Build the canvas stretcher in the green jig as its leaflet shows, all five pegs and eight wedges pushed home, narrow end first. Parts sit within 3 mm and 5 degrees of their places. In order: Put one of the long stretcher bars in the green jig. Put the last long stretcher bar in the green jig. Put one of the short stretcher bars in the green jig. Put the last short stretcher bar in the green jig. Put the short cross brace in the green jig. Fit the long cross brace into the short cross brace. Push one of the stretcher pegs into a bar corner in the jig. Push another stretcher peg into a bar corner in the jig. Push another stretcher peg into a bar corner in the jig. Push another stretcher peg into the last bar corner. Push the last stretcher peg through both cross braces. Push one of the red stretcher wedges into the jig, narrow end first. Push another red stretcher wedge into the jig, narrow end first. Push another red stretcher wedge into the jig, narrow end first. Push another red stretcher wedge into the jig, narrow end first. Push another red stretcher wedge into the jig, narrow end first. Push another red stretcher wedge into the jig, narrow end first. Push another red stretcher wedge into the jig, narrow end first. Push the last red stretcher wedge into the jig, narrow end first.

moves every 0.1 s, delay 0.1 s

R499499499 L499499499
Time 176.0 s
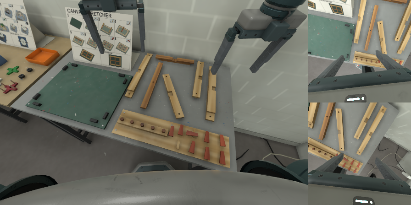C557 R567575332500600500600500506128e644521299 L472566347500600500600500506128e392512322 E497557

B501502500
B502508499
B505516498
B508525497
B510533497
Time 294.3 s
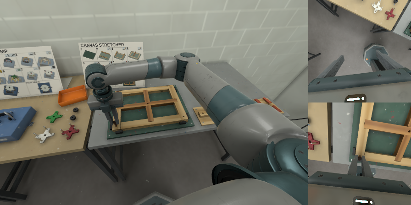C546 R452628339500600499598500517015e533566365 L372569250500600500575500566128e341541182 E475546

R501507499
R501507499
R501506499
hold
hold
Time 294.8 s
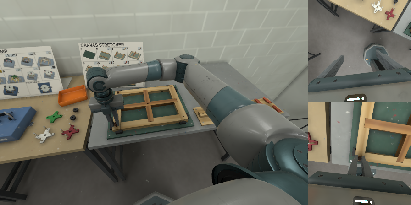C546 R451631339500600499598500517015e533568365 L372569250500600500575500566128e341541182 E475546

hold
R502503500
R502508500
R502511500
R501511500
hold
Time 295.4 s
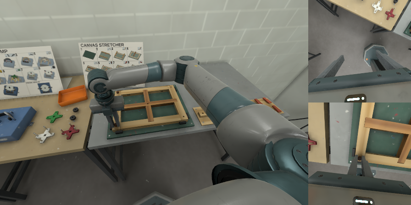C546 R452634339500600499598500517015e533570364 L372569250500600500575500566128e341541182 E475546

hold
hold
hold
R501503500500500500518
hold
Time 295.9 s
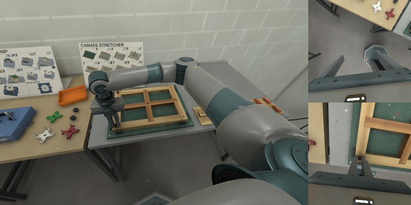C546 R451635339500600499598500517015e533570364 L372569250500600500575500566128e341542182 E475546

hold
hold
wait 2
R501487499
R504476500
R516475502
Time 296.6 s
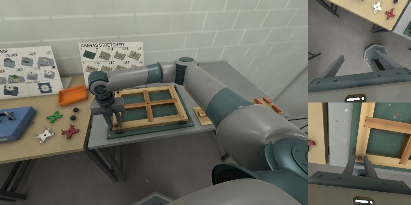C546 R452635339500600499598500517033e533570364 L372569250500600500575500566128e341541182 E475546

R533485505
R551495509
R562498512
R567499513e567498502
R569499512e569497498
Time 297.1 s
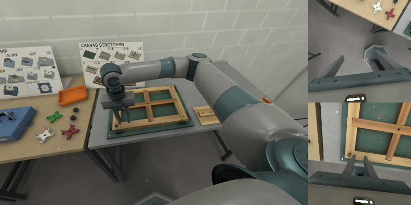C546 R466629342500600499598501517033e548567366 L372569250500600500575500566128e341541182 E475546

R569499512e570496494
R569500511e573495490
R569500512
R569500512
R569499512
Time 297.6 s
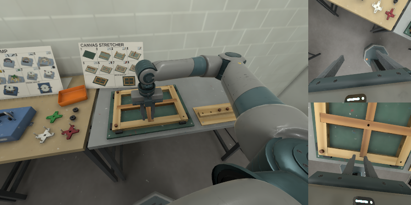C546 R495629347499600499598501517033e579565364 L371569250501600500575500566128e341542182 E475546

R569499512
R569499512
R569499513
R569500513
R569500513
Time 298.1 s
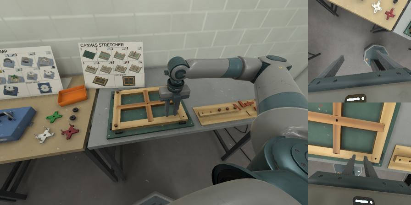C546 R524628353499600499598501517033e610563350 L371569250500600500575500566128e341542182 E475546

R569500512
R569499512
R568499512
R568499512
R568499512501500500500
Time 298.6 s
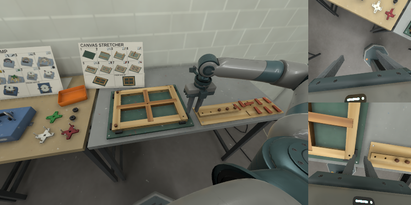C546 R554629359499600499598501517033e634559330 L371569250500600500575500566128e341542182 E475546

R568499512
R569499512
R566500512
R555503510
R540506507
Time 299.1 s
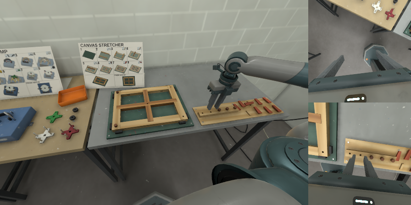C546 R583629364499600499598501518033e648553309 L371569251500600500575500566128e340542182 E475546

R523505503
hold
hold
hold
R500499499
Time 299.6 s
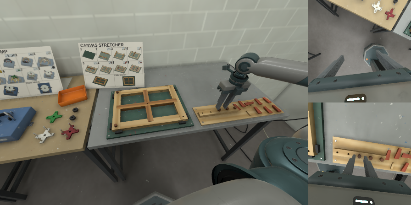C546 R593630366499600500598501518033e650551304 L371569251500600500575500566128e340541182 E475546

hold
hold
hold
R499499499
hold
R499499499
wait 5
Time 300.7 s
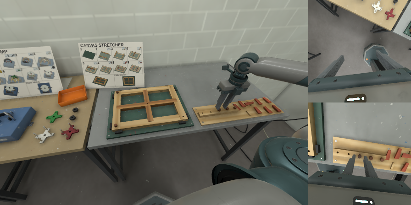C546 R593630366500600500598501518033e650551304 L371569251500600500575500566128e340542182 E475546

R500505499
R500511499
R500514499
R500513499
R500508499
hold
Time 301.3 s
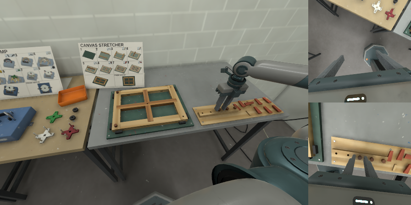C546 R593635366499600500598501517033e650552305 L371569251500600500575500566128e340542182 E475546

hold
hold
R500499499500500500478
hold
hold
hold
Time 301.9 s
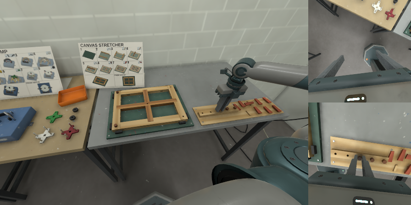C546 R593636366500600500598501517015e650552305 L371569251500600500575500566128e340542182 E475546

hold
R500499499500500500495
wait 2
R500484499
R500469500
R496460504501500500500
R488462509
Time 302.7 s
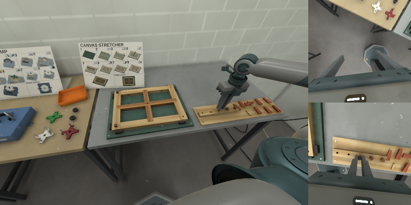C546 R593630367499600500598501517015e650551304 L371569251500600500575500566128e340542182 E475546

R474474520
R462486530
R453495537e468512556
R450498540e463510557
R449498540e460508554
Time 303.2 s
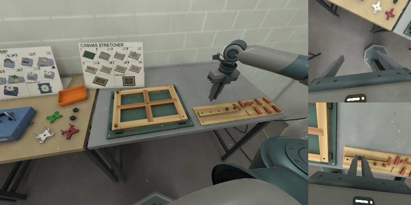C546 R579622378500600499598501517015e643555317 L371569251500600500575500566128e340542182 E475546

R449498539e458507551
R449498539
R449499540
R450499540
R450499540
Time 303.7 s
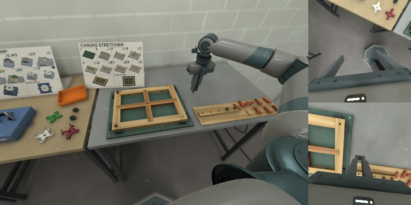C546 R557621395500600499598500517015e625558339 L371569250500600500575500566128e341541182 E475546

R449499540
R449500540e444502535
R451502538e443501532
R455505535e446500527
R467513526e458506519
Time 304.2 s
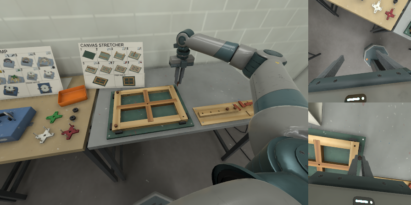C546 R536622412500600499598500517015e602559355 L371569250500600500575500566128e341542182 E475546

R481519516
R493516507
R499509502
hold
hold
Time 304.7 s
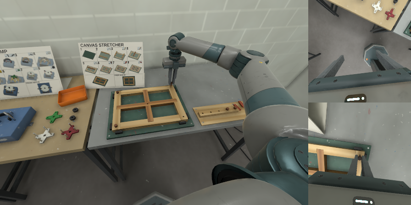C546 R528628418500600500598500517015e591562360 L371569250500600500575500566128e341542181 E475546

hold
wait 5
R501499499
R502499499
hold
hold
